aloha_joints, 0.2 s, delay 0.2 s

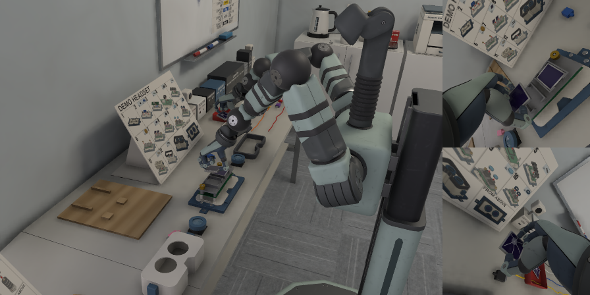R joints 137 47 44 103 57 11 -24, 568 -319 110, 9 -2 -100, 96 -27 9, 25, tips 13 14 91, 14 65 91, 5 38 53, -9 35 48. L joints 155 1 38 120 36 -12 14, 449 75 100, -14 10 -99, -99 0 14, 26, tips 13 -14 90, 14 -66 91, 6 -38 52, -8 -35 47. Torso joints 560. Base. Camera 46 1076 752, 31 -83 -47, -93 -37 3
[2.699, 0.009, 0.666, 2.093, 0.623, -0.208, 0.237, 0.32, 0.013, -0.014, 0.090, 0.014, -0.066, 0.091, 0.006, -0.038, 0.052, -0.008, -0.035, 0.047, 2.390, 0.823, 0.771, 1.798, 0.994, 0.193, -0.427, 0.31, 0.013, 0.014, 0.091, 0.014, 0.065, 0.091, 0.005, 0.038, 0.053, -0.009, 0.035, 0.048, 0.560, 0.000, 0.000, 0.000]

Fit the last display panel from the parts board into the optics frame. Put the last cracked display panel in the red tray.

[2.649, -0.008, 0.656, 2.107, 0.612, -0.146, 0.261, 0.13, 0.013, -0.017, 0.090, 0.014, -0.061, 0.090, 0.006, -0.038, 0.052, -0.008, -0.036, 0.047, 2.368, 0.917, 0.671, 1.541, 0.856, 0.144, -0.677, 0.13, 0.013, 0.017, 0.090, 0.014, 0.060, 0.090, 0.005, 0.038, 0.053, -0.009, 0.035, 0.048, 0.560, 0.000, 0.000, 0.000]
